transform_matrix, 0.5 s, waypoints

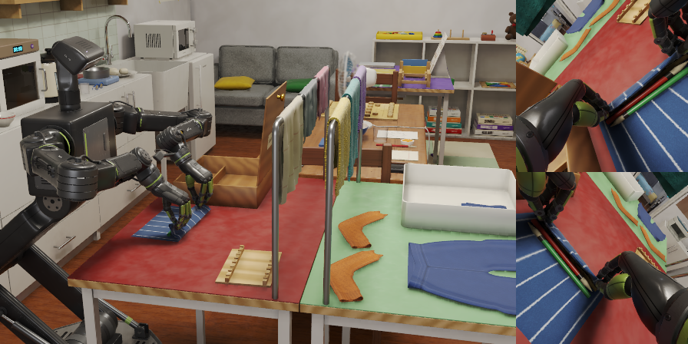R 388 -104 821, -1 -1 -100, 95 30 -1, 0, tips 15 46 122, 22 58 126, 4 54 125, -12 49 122, -28 52 110. L 397 80 821, 1 1 -100, -99 17 -1, 0, tips 14 -42 124, 23 -52 126, 4 -51 125, -13 -47 121, -28 -49 109. Base. Camera 1015 -1747 1527, -22 93 -30, 97 22 -1
right matrix: -0.298 0.954 -0.005 0.388 0.954 0.298 -0.006 -0.104 -0.004 -0.007 -1.000 0.821; gripper: 0.000; thumb: 0.015 0.046 0.122; index: 0.022 0.058 0.126; middle: 0.004 0.054 0.125; ring: -0.012 0.049 0.122; little: -0.028 0.052 0.110
left matrix: -0.165 -0.986 0.012 0.397 -0.986 0.166 0.011 0.080 -0.012 -0.010 -1.000 0.821; gripper: 0.000; thumb: 0.014 -0.042 0.124; index: 0.023 -0.052 0.126; middle: 0.004 -0.051 0.125; ring: -0.013 -0.047 0.121; little: -0.028 -0.049 0.109
base: 0.000 0.000 0.000

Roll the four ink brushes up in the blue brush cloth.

right matrix: -0.298 0.954 -0.005 0.388 0.954 0.298 -0.007 -0.105 -0.005 -0.007 -1.000 0.822; thumb: 0.017 0.057 0.118; index: 0.020 0.046 0.122; middle: 0.005 0.050 0.123
left matrix: -0.172 -0.985 -0.003 0.398 -0.985 0.172 0.011 0.080 -0.010 0.005 -1.000 0.821; thumb: 0.017 -0.060 0.117; index: 0.020 -0.039 0.121; middle: 0.005 -0.046 0.123; ring: -0.013 -0.048 0.121
base: -0.001 0.000 0.000
